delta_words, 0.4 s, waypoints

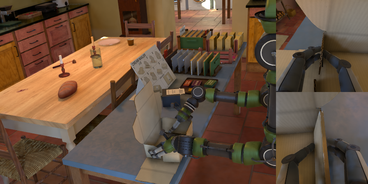R 88 888 1458, -55 80 24, 38 -1 92, 30, tips 0 -26 144, 12 21 145, -12 20 145. L -24 873 1237, -78 52 35, 41 0 91, 0, tips 0 6 146, 12 -8 147, -12 -8 147. Base. Camera 915, -4 41 91, 99 11 0

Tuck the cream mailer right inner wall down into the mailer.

R right 1 up 1 away 4 tipaway 3 cw 2 tipleft 1 close 19t500510497i500495499m500494499 L right 2 down 7 tipaway 0t500484492i500512496m500514493 B500500500
